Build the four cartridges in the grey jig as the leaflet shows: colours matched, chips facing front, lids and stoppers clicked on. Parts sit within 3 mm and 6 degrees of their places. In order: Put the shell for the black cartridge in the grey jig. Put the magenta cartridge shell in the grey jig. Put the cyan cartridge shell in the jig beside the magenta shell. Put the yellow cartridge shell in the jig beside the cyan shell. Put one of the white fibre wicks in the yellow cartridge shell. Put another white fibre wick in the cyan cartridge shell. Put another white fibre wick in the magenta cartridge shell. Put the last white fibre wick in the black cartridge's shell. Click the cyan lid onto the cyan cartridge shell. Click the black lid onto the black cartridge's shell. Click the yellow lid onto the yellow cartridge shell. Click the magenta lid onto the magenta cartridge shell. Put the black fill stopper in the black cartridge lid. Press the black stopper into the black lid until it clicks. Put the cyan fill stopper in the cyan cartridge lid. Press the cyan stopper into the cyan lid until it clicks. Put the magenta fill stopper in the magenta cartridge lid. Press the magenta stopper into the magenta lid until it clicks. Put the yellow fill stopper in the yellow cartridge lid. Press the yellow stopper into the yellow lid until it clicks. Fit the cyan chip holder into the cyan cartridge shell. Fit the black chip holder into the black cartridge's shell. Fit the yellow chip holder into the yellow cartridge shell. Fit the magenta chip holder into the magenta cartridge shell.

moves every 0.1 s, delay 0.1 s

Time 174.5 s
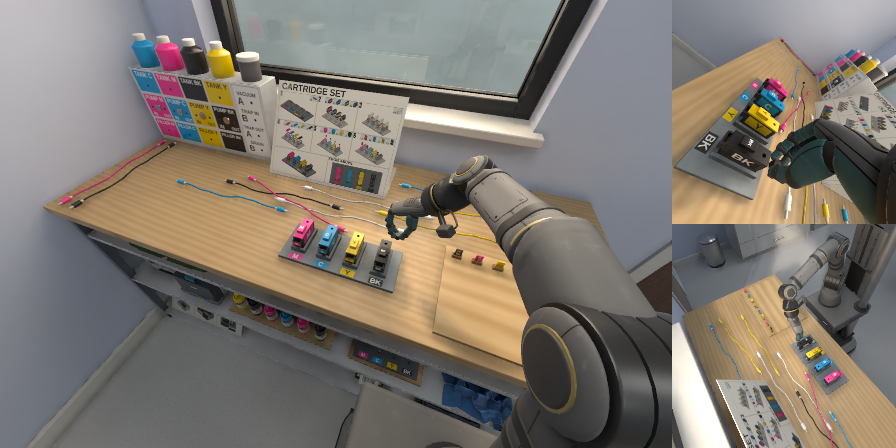C547 R540613347501600500419501559005t513530605i520548605m505548606e553550258

hold
hold
hold
Rt500513496
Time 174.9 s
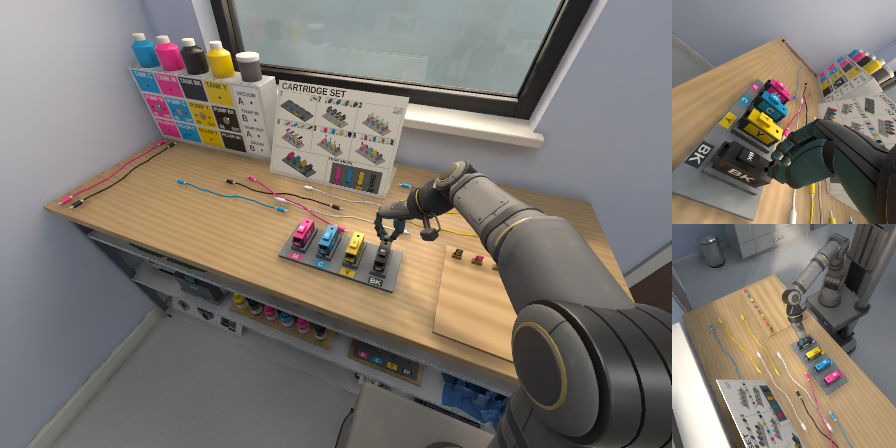C547 R536616348500600500419500559005t513530605i520548605m505548606e552551259

hold
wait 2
Rt501513496
Rm500494498
hold
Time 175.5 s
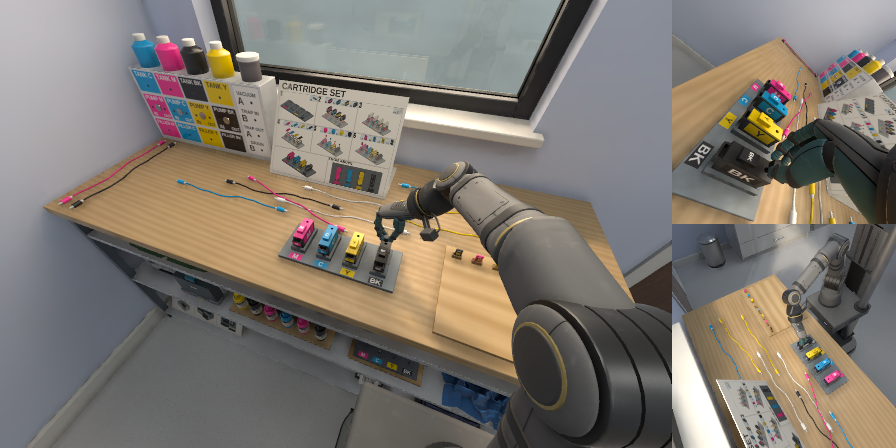C547 R536616348500600500419500559005t513530605i520547605m505548606e552551259

hold
Rm500493497
hold
hold
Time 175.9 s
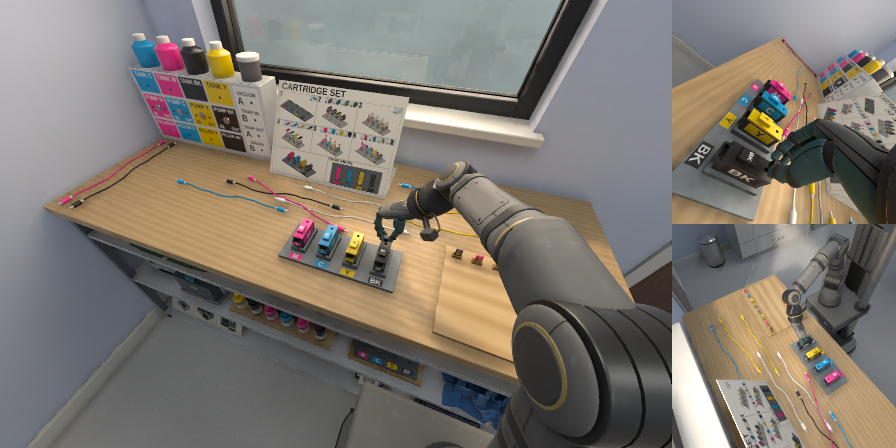C547 R536616348500600500419500559005t513530605i520548605m505549606e552551259

hold
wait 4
R500501499503500498500
R500502497508500493500
R500504497510500492500
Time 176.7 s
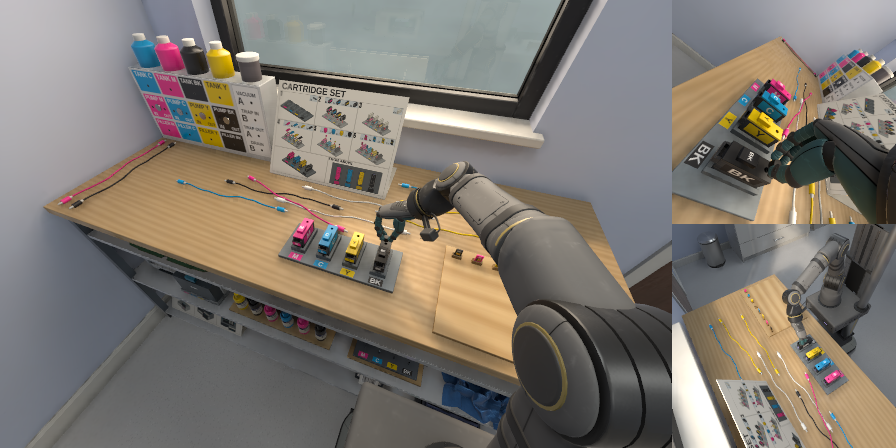C547 R536616348501600501419500559005t513530605i520548605m506549606e552550259

R500506497508500493500
R501507499
R501507500
R501505500
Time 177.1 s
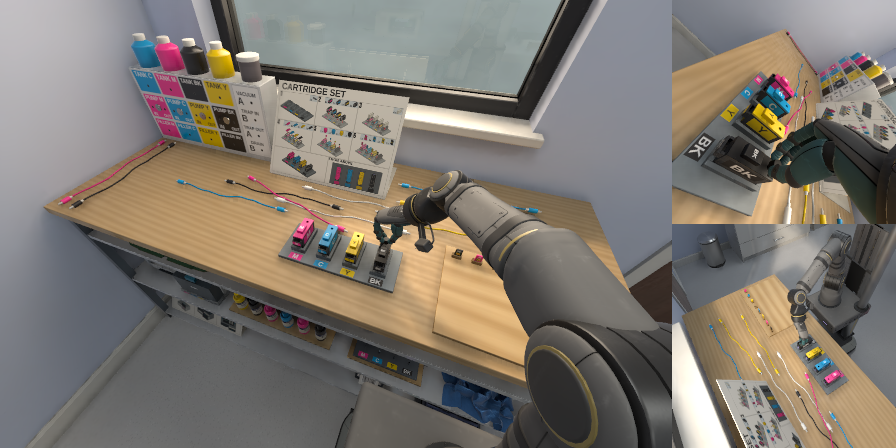C547 R536618347508599509419501559005t513530605i520548605m506549606e552549255

hold
hold
hold
Rt501507498i499497499m500496498
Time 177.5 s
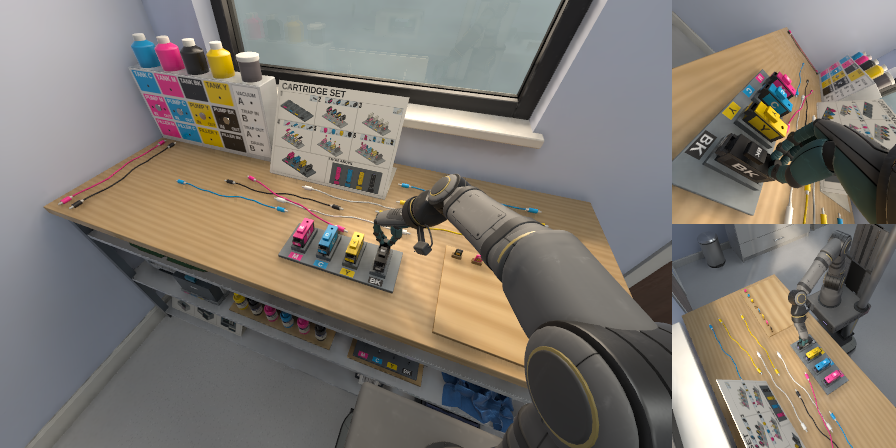C547 R536619347509599510419501559005t513530605i520548605m506549606e552549255

Rt500501500i500499500m500499500
Rt500499500i500501500m500501500
Rt500499500i500502500m500502500
Rt500498500i500503500m500502500
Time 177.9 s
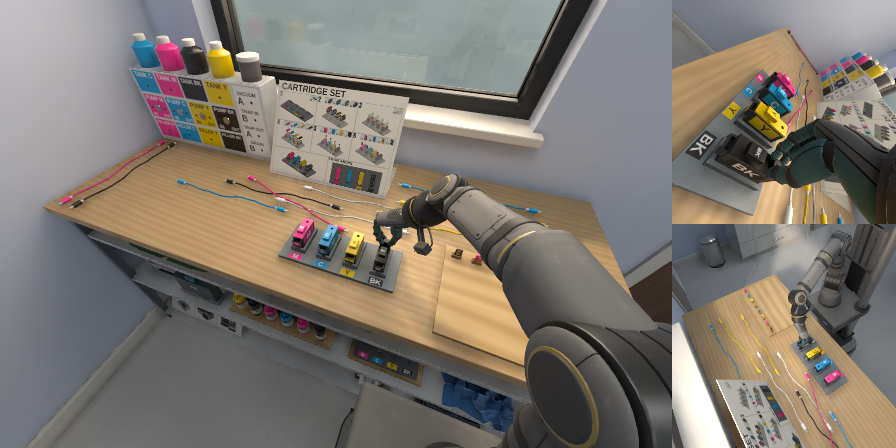C547 R536619347509599510419501559008t513528605i521548605m506550607e552549255

Rt500498500i500503500m500503500
Rt500493499i500508500m500508499
Rt500493499
Rt500495499
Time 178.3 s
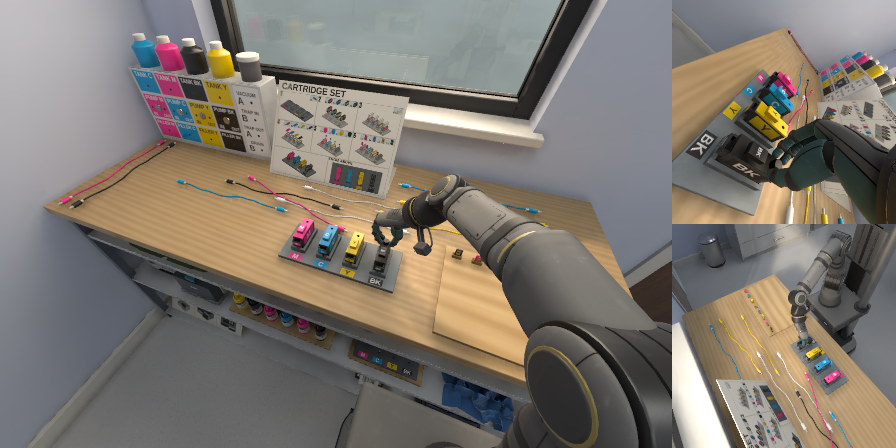C547 R536619347509599510419501559017t513524605i521554605m506555606e552549255

Rm500502500
hold
Ri499500500m500499500
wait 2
R501496500499500501500
R503490500497500503500
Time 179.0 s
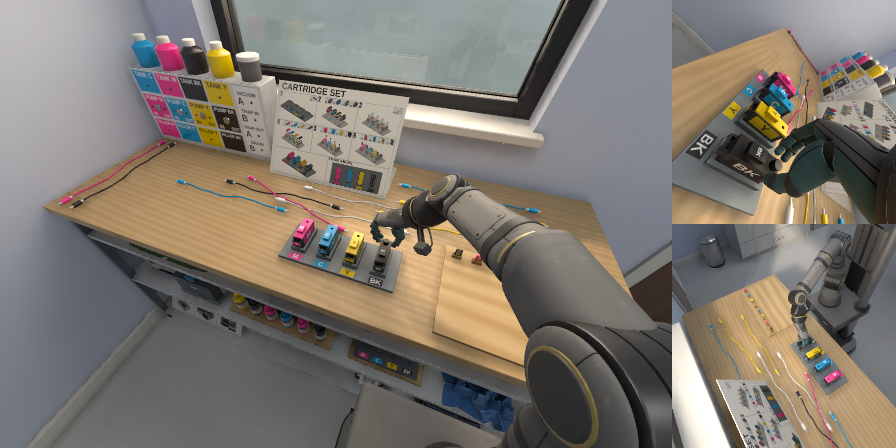C547 R536619347509599510419501559024t513521604i520557605m506558606e552549255

R508487500494500505500
R515490500492500507500
R518495500492500507500
R514500499
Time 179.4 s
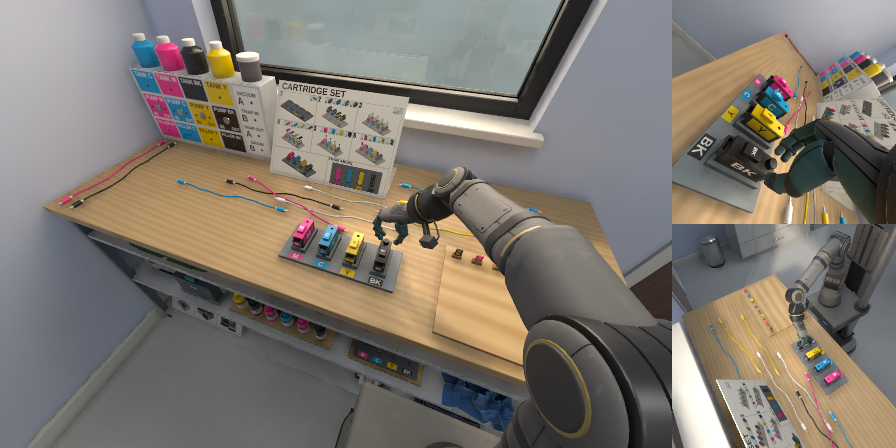C547 R537616347504600505419501559024t513521604i520557605m506558606e552550256

R508504500e497502506
R503508500
R501510500
R501511500
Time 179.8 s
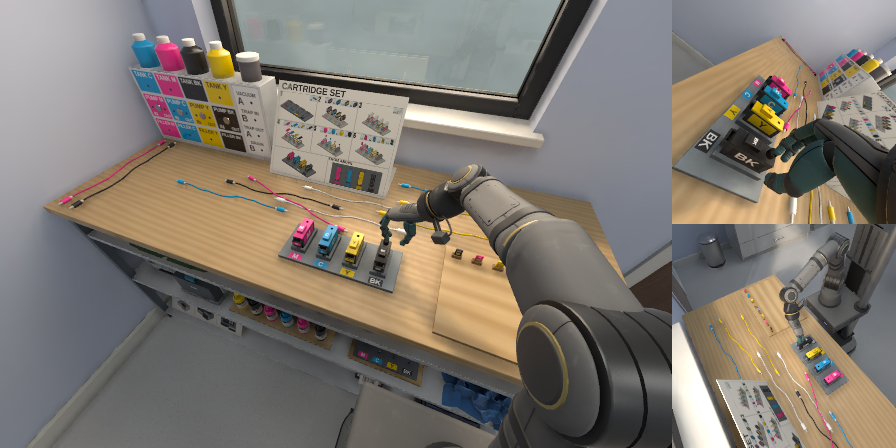C547 R540617347500600500419500559024t513521604i520557605m506558606e552550259

R501513500i501501500
Ri501502501
hold
Ri501503502
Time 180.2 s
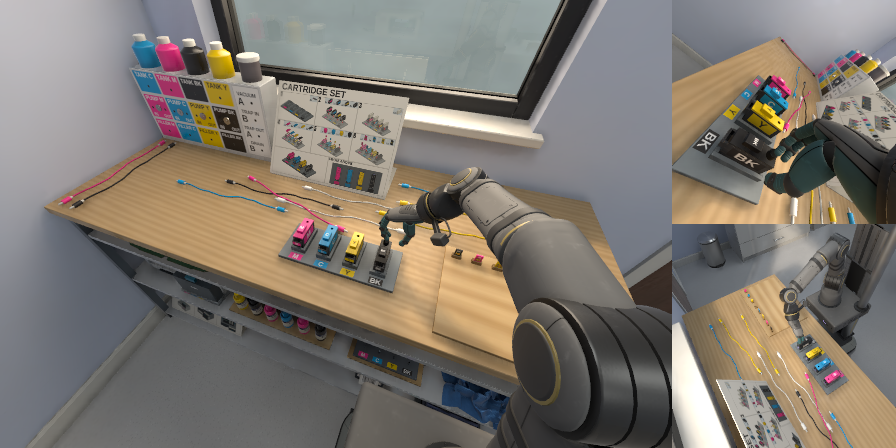C547 R540617347499600501419498559023t513521604i520556604m506558606e552551260

hold
Ri501504502
hold
R502507499i501505502m500501500
R503499499i501506502
R512492497498501499500i501506502
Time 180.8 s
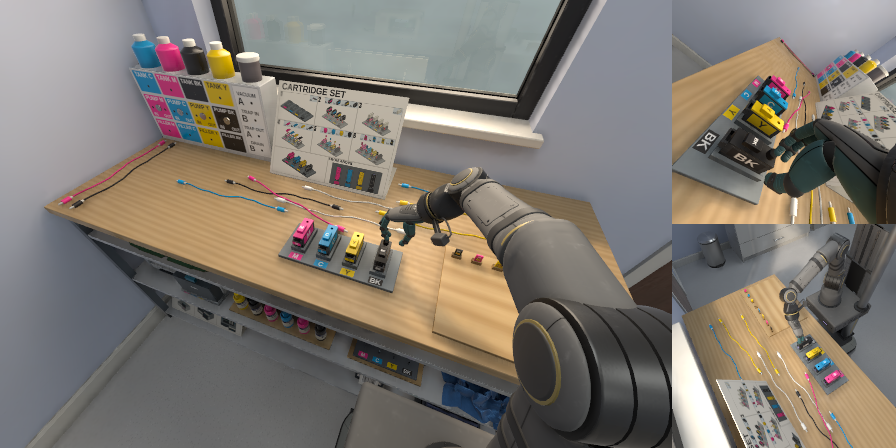C547 R540617347499600501419498559023t513521604i520556605m506558606e552551260

R530488493499503499500
R550485488500507499500
R566487483500510499500i500498499
R575492481500514500500i499497499
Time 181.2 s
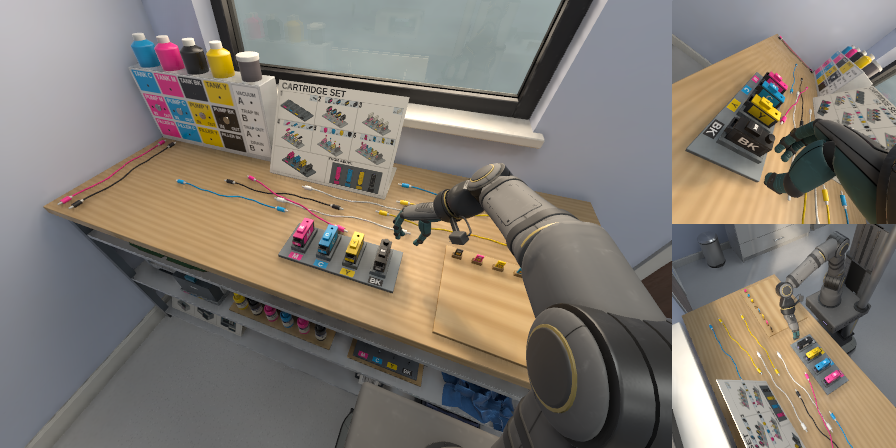C547 R550614345500600500422500562026t513521604i521562607m506558606e554550257

R579496480499516500500
R580498480499516500500
R581499480500516500500i500499500
R581499480500517499500
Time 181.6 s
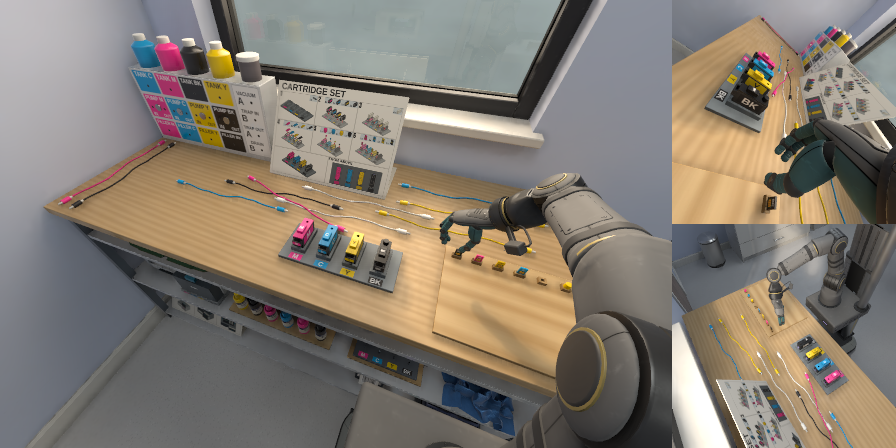C547 R575612338499600500433500574025t513521604i520559606m506558606e557549254

R581500479500517499500
R581500479499517499500
R581500479500517500500
R581501480500517500500
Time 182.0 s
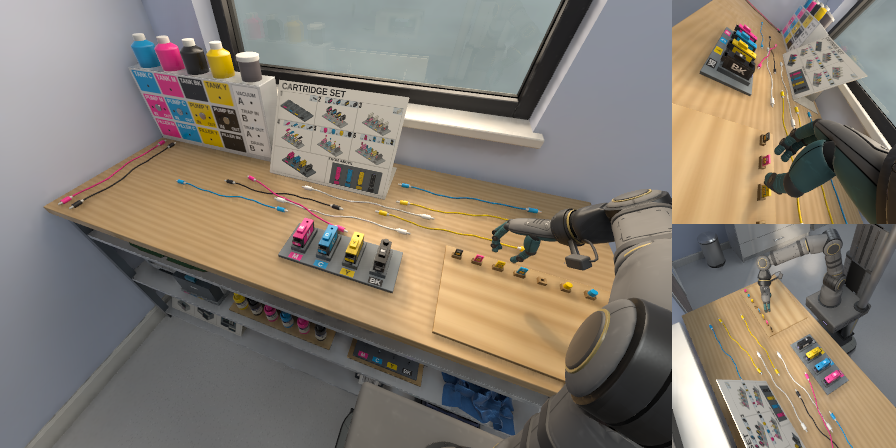C547 R600612332500600500448500585025t513521604i520558606m506558606e561550257

R581502479500517500500e525515526
R581505480500516499500
R580510480500516499500
R575517481500515499500
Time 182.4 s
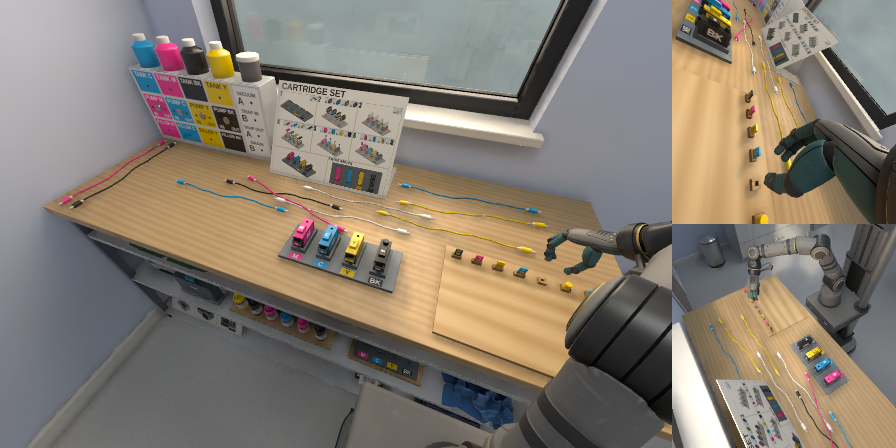C547 R626613326499600500464500593025t513521604i520558606m506558606e569555265

R567525483500513500500
R552531486500509500500
R533532491
R517526496500503499500
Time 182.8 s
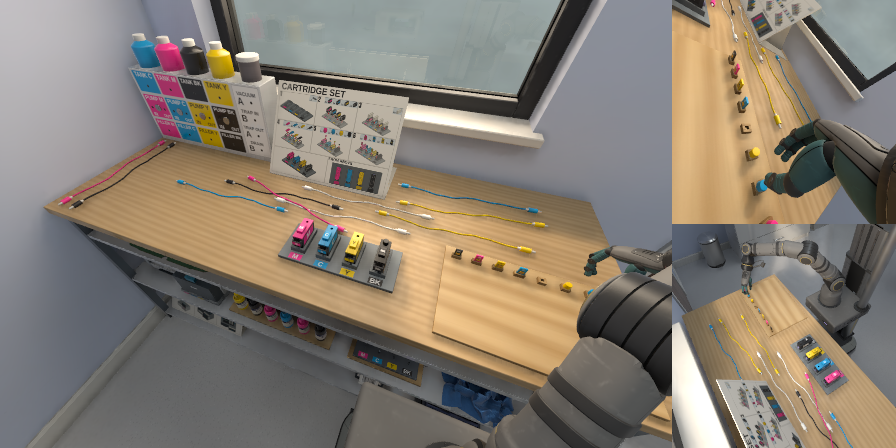C547 R646621320499600500477500597025t513521604i520558606m506558606e581563271

R507516498
R502508500
hold
hold
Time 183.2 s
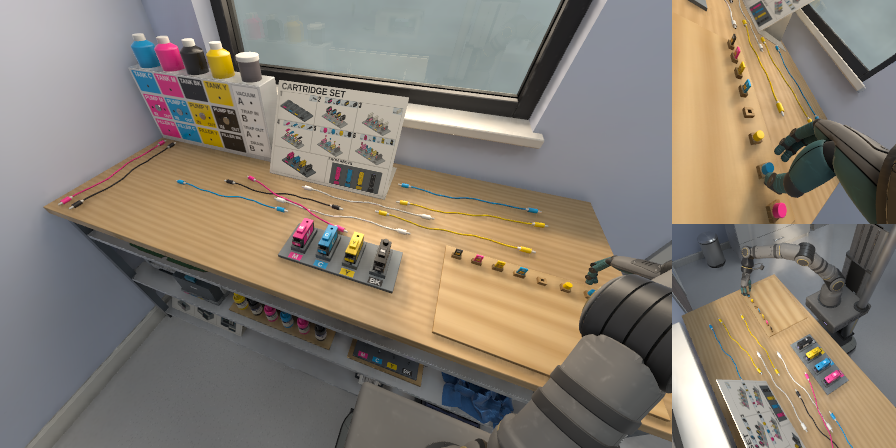C547 R649626320500600500479500598025t513521604i520558606m506558606e584566272

hold
hold
R500505500
R500510500
R500512501
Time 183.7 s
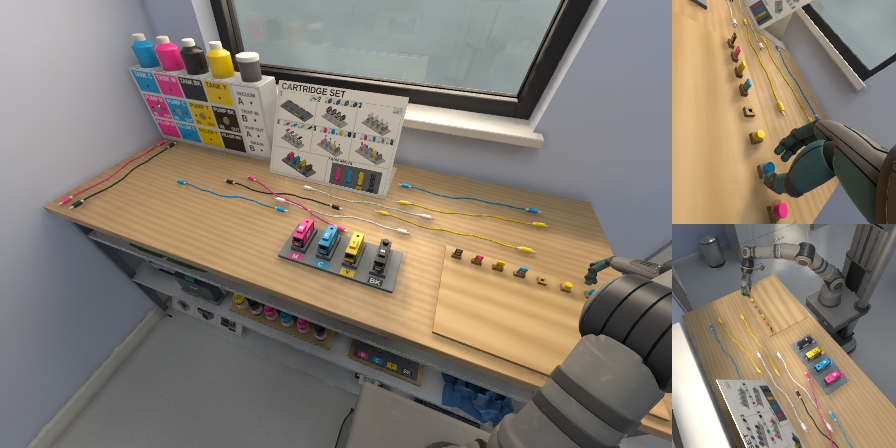C547 R649627320500600500479500598025t513521604i520558606m506558606e584566272

R500510501
R500507500
hold
hold
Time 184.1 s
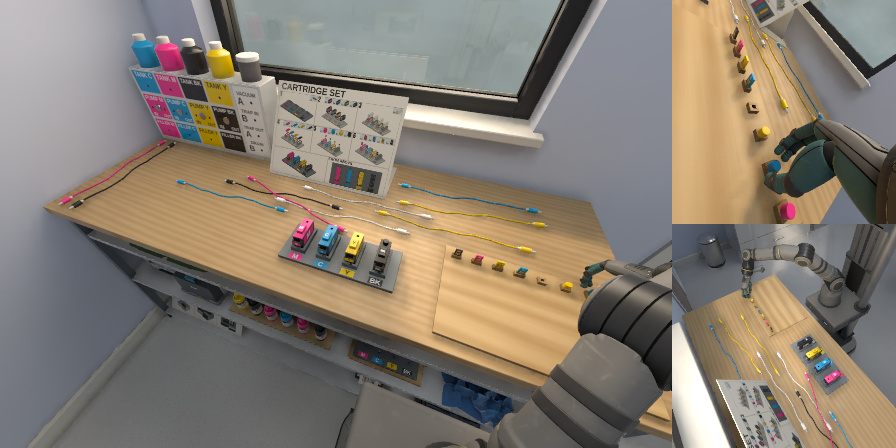C547 R649630320500600500479500598025t513521604i520558606m506558606e584566273

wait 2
Rt500502501i500496500m500496500
Rt500504501i500494500m500494500
Rt500504500i500494499
Rt500506500i500493500m499494500
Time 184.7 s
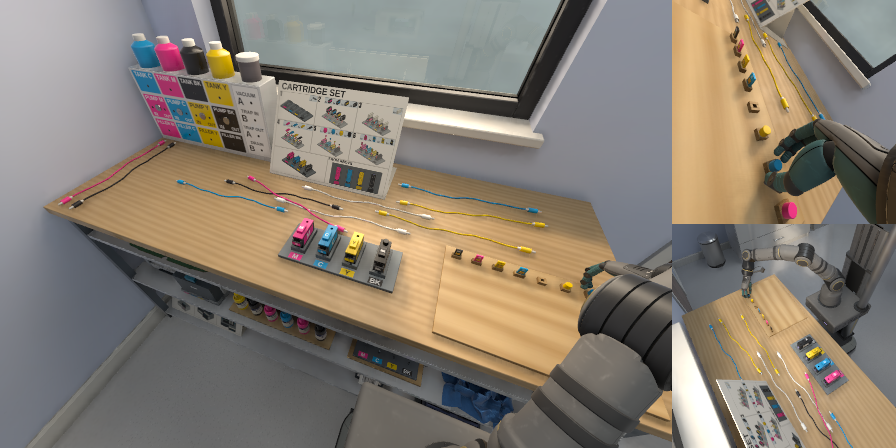C547 R649630320500600500479500598021t513522605i520555606m506556606e584566273

Rt500506500i500494500m500494500
Rt500505500i500495500m500494500
Rt500506500i500493500m500494500
Rt500503499i500498499m500498499
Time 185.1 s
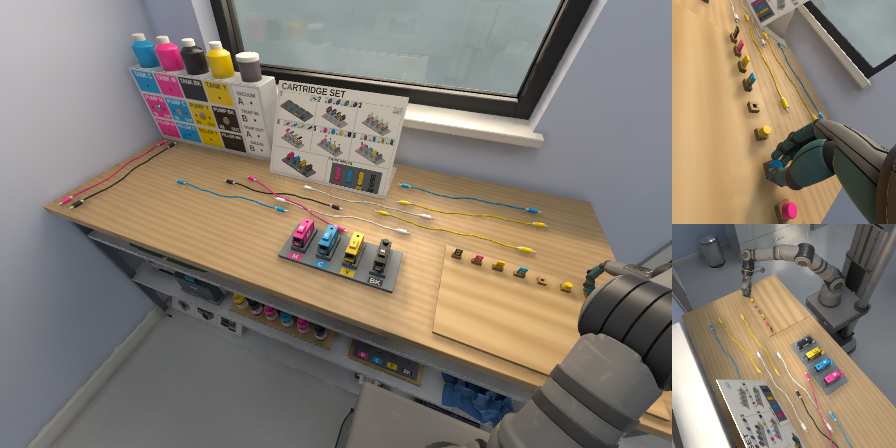C547 R649630320500600500479500598009t513527605i520549606m506549606e584566273

Rt500508497i499496498m499496497
Rt501513495i498495497m499494496
R500498500t501514495
R500490500i499494498m500494497
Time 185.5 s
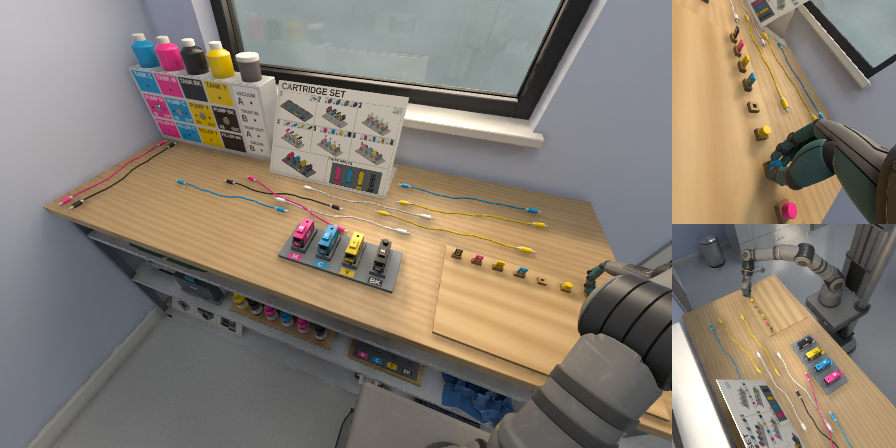C547 R649630320500600500479500598006t513529605i520547605m505548605e584566273

R498480501i499494498
R490466503500499500500
R477455507500497500500e480484493
R458455512500494500500e469477490
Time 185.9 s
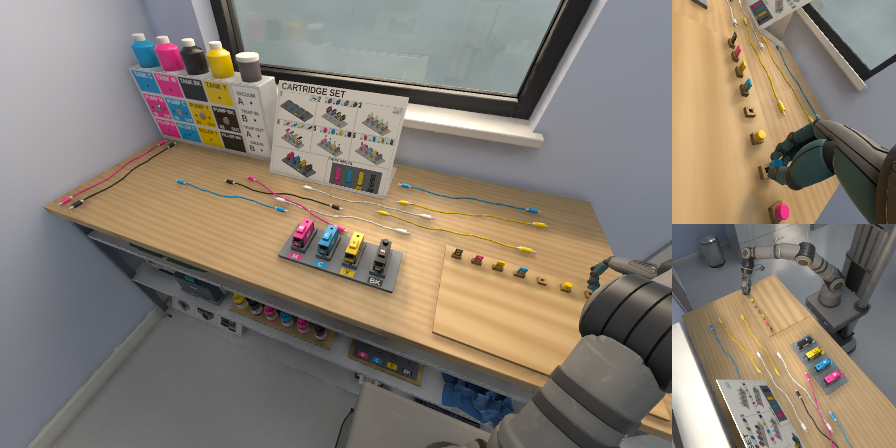C547 R648625320500600500479500598005t513529604i521547605m506548605e583565272

R442462516500491500500e462474485
R430474519500489500500e459473480
R423483521500488501500
R420491522500487501500
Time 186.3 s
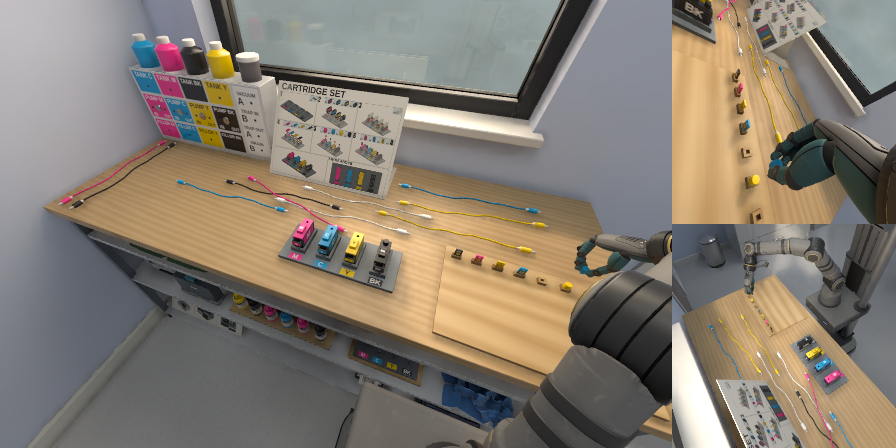C547 R632613324501600500471500596005t513529604i521547605m506549605e572557267

R419496522500487501500
R419498522500487501500
R419499521500487500500
R419499522500487500500
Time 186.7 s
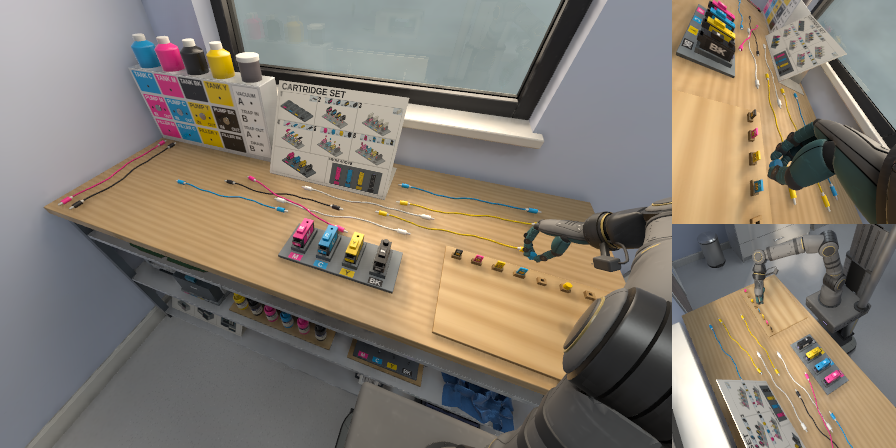C547 R607611332500600500458500591005t513529604i521547605m506549605e562551259

R419500522500487500500
R419500522500487501500
R419500522500487501500
R419499522500487501500
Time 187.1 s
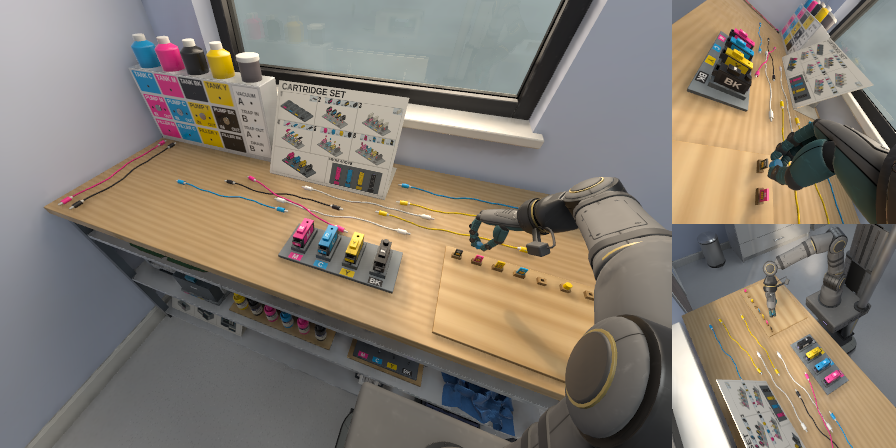C547 R581611339501600500446500584005t513529604i521547605m506549605e558549253

R420499522500487500500
R420499522500487500500
R420500522500487501500
R419500521500487501500
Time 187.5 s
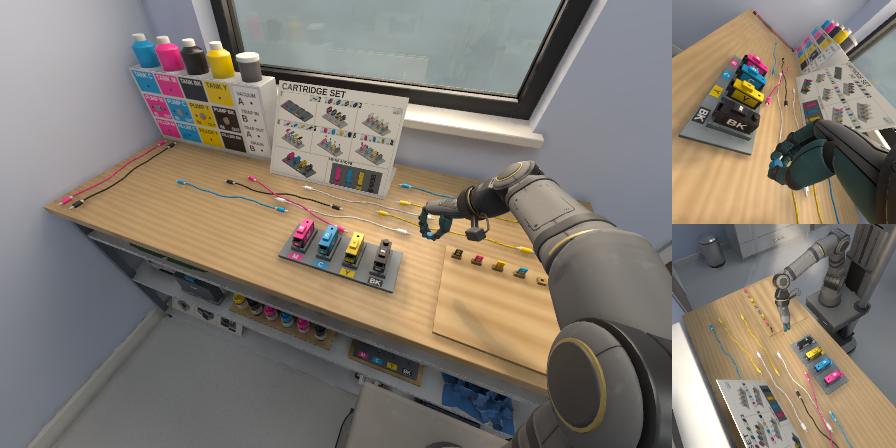C547 R556610346501600500434501575005t513529604i521547605m506549605e555549254

R419500522501487501500
R419501522501488500500e479510525
R420503521501488501500e476513528
R424505520500491501500
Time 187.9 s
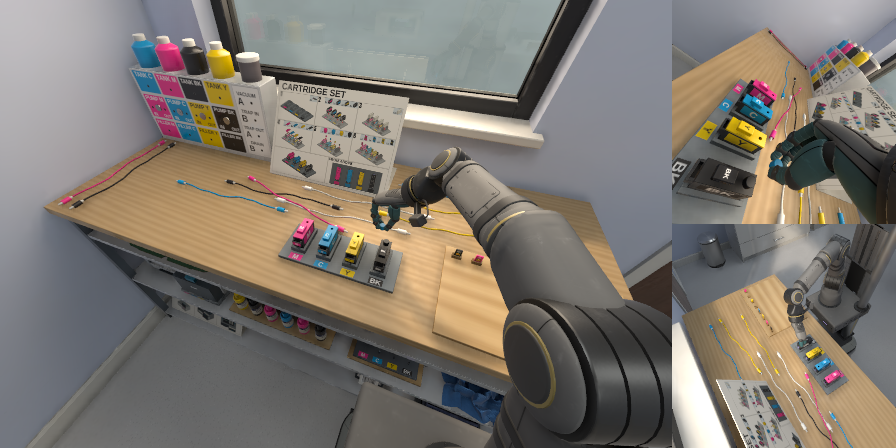C547 R530611353500600500424501565005t513529604i521547605m506549605e550551261

R431508518500493501500
R448512514
R467515509
R483512505
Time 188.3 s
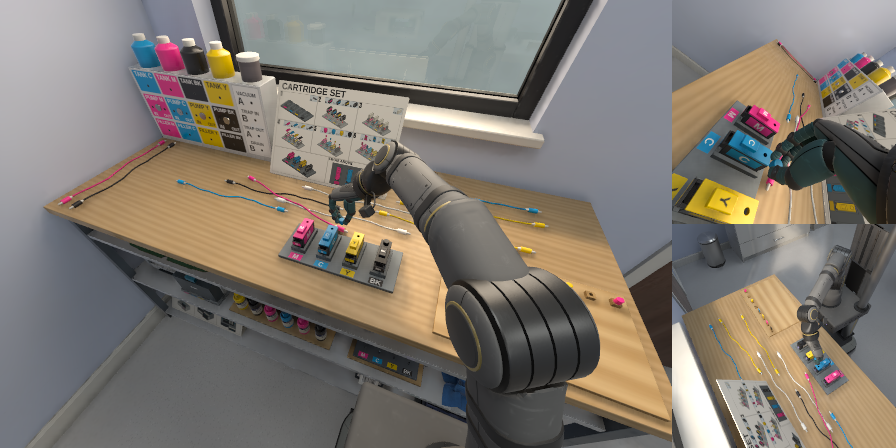C547 R507613359500600499419501558005t513529604i521547605m506549605e542556270

Rt502512496i498493497m499493497
hold
hold
hold
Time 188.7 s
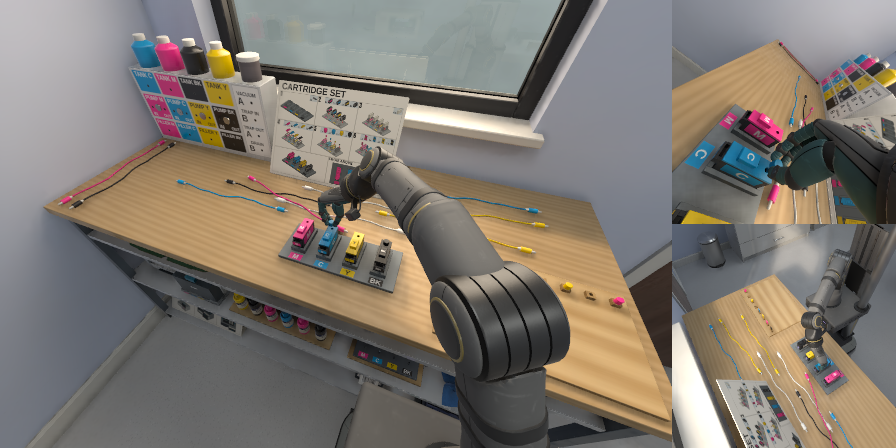C547 R503616360500600500419500558005t513529604i520547605m505548605e541557272

hold
hold
R502499499
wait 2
R502499500
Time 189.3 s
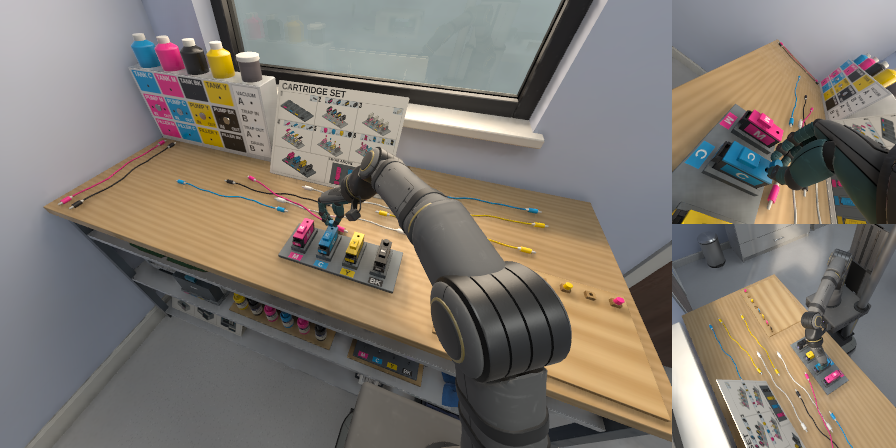C547 R503616360500600500419500558005t513529604i520547605m505548605e541557271

hold
hold
hold
Rt501512496
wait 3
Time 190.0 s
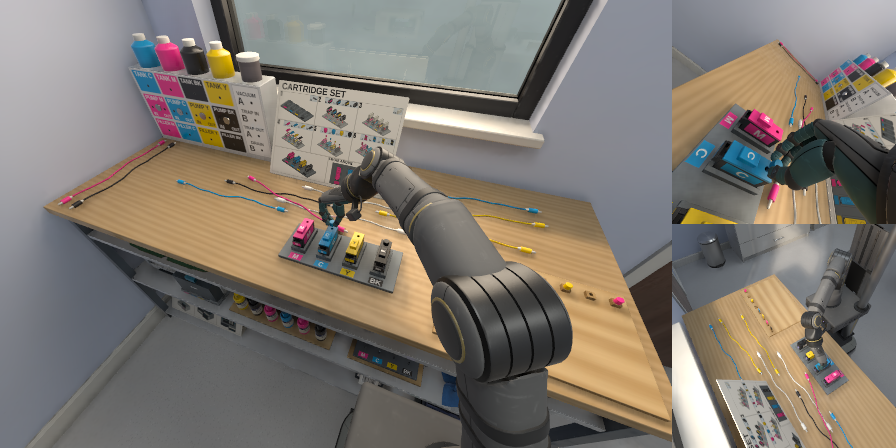C547 R503616360500600500419500558005t513529604i520547605m505548605e541557271

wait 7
R501501499501500500500
R500503499503500499500
R500505498
R500506499503500499500
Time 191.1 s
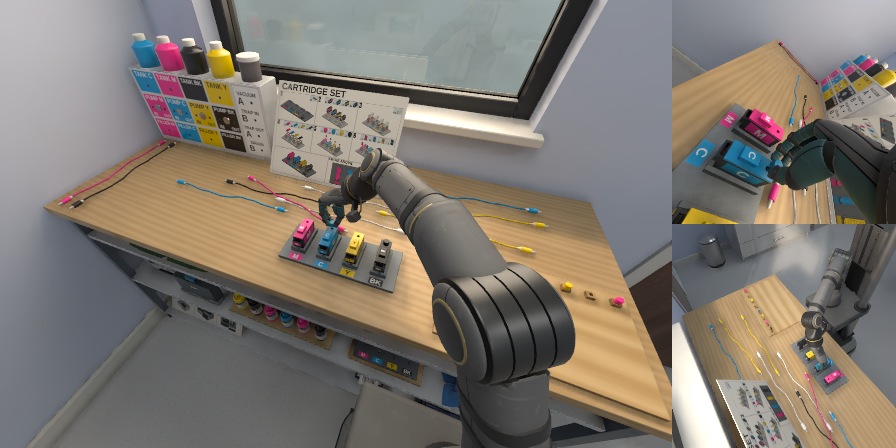C547 R503617360500600501419499558005t513529604i520547605m505548605e541557271

R501507499
R501507500
R501505500
hold
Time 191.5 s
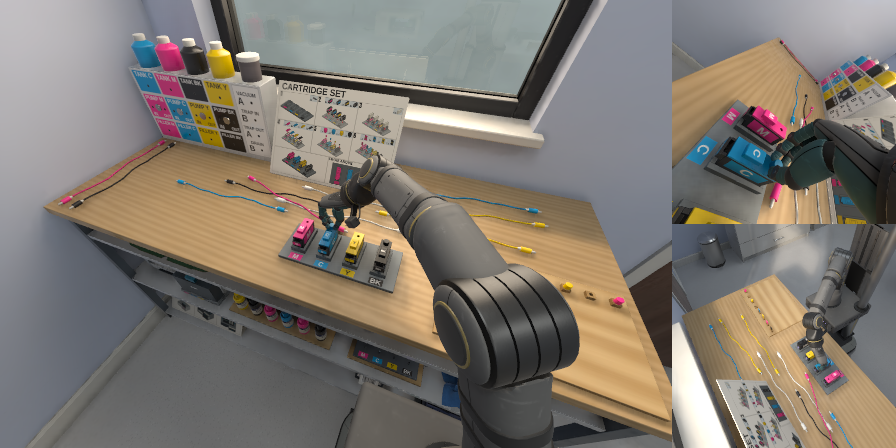C547 R503619360501600503419499558005t513529604i520547605m505548605e541557270

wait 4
R500501500
hold
hold
Rt502510497i499494498m500494498
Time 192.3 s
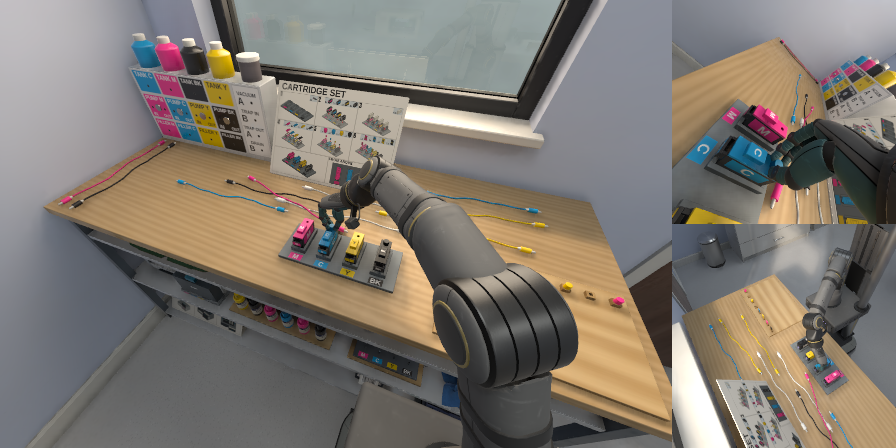C547 R503619360501600503419499558005t513529604i520547605m505548605e541557270

Rt501504499i499498499m500498499
Rt500499500i500501500m500501500
Rt500499500
Rt500499500i500502500m500502500
Rt500498500i500503500m500503500
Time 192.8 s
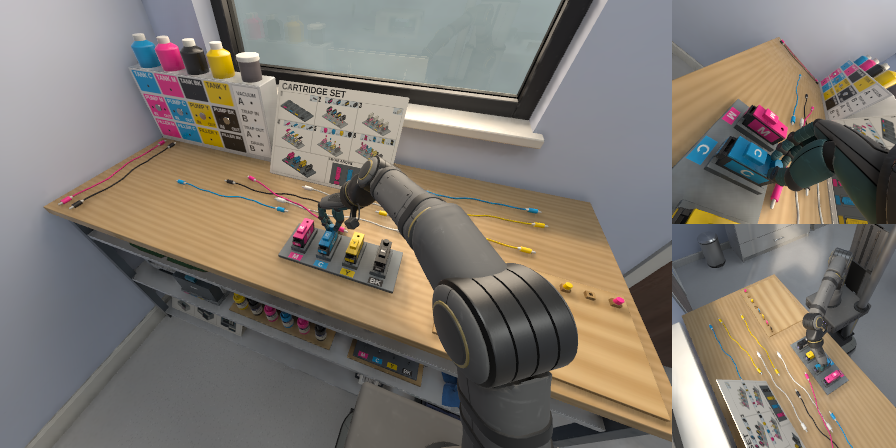C547 R503619360501600503419499558008t513527605i520548605m505549605e541557271

Rt500496500i500506500m500505500
Rt500493500i500509500m500508500
Rt500495500i500507500m500506500
hold
